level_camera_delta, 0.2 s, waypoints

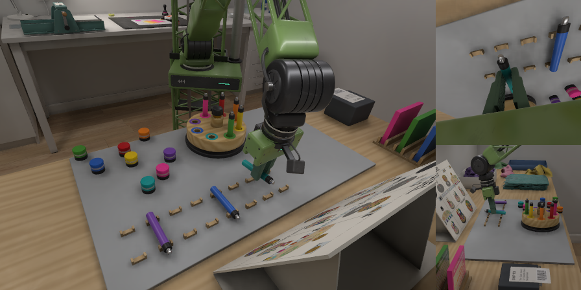R 117 395 450, -10 98 17, -83 2 -56, 14. Base. Camera 442, 3 57 82, 100 -6 0

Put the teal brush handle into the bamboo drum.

R490487512487497487486 B500500500
